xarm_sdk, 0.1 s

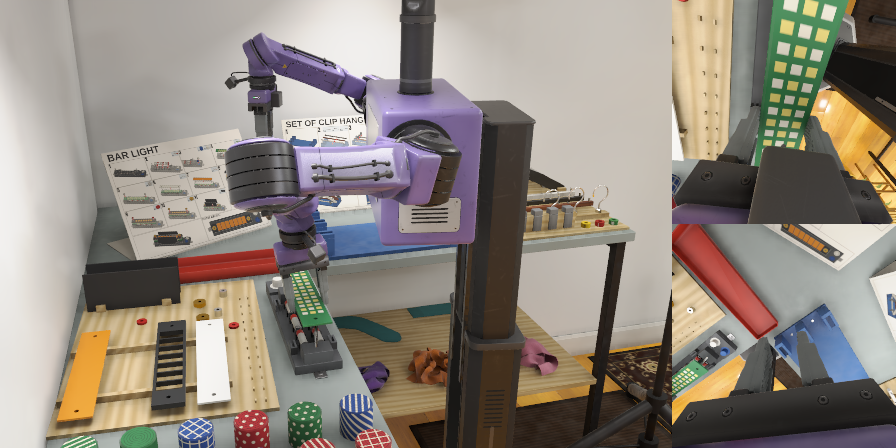R 366 -420 1130, 0 -1 -100, -25 -97 1, 32. L 264 88 929, -10 -2 -99, -97 -20 11, 55. Base. Camera 254 1282 1540, -4 -93 -36, -100 4 -1
right.set_servo_cartesian([365.7, -420.3, 1130.3, 179.7, 0.0, -14.3])
right.set_gripper_position(288)
left.set_servo_cartesian([264.2, 88.3, 929.0, 173.9, -0.1, -78.4])
left.set_gripper_position(496)
base.move(0.0, 0.0, 0.0)

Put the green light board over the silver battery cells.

right.set_servo_cartesian([365.5, -420.1, 1130.4, 179.7, 0.0, -14.3])
left.set_servo_cartesian([264.7, 87.3, 923.8, 173.9, 0.3, -78.4])
left.set_gripper_position(408)
